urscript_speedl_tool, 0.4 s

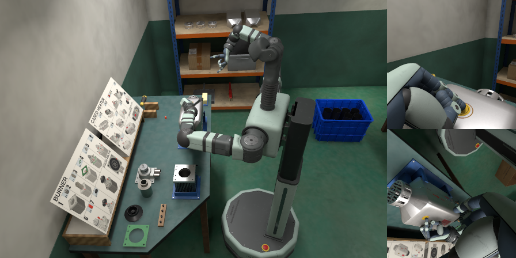R 69 919 1565, -92 34 -18, 37 68 -63, 60, tips 12 -10 103, 12 89 103, 6 36 63, -8 34 55. L -97 1075 1403, 33 59 74, 80 24 -55, 0, tips 18 -37 68, 16 -34 102, 5 -37 62, -8 -34 55. Base. Camera 2060, -5 68 73, 100 7 0

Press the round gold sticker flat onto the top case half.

speedl(in_tool([0.000, 0.000, 0.000, 0.00, 0.00, 0.00]), a=5) # right
rq_move(64) # right
set_thumb([0.000, 0.000, 0.000]) # right
set_index([0.000, 0.000, 0.000]) # right
set_middle([0.000, 0.000, 0.000]) # right
set_ring([0.000, 0.000, 0.000]) # right
speedl(in_tool([0.000, 0.000, 0.000, 0.00, 0.00, 0.00]), a=5) # left
rq_move(255) # left
set_thumb([0.000, 0.000, 0.000]) # left
set_index([0.003, 0.004, -0.002]) # left
set_middle([0.000, 0.000, 0.000]) # left
set_ring([0.000, 0.000, 0.000]) # left
set_base([0.000, 0.000, 0.000])
